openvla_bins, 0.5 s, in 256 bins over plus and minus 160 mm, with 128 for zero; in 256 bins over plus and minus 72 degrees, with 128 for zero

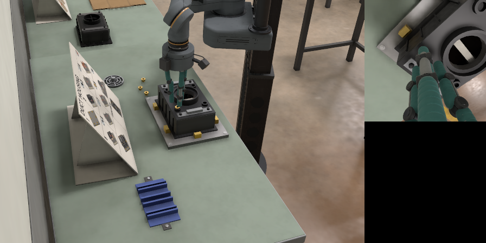R -16 -74 1511, -2 79 61, -33 -58 75, 25. Base. Camera 998, 2 -79 -61

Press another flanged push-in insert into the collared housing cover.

95 79 166 128 135 134 72 128 128 128
